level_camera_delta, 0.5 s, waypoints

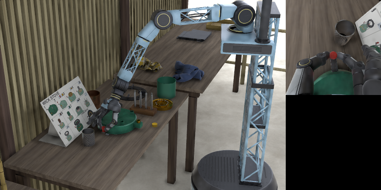R -235 1344 2352, -35 77 -53, -83 1 55, 17, tips 0 -21 175, 30 95 176, 0 19 177, -30 96 176. Base. Camera 1420, 0 43 90, 100 0 0

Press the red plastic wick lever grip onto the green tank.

R500498500501500500485t500521491i500500500m500467484r500500500 B500500500
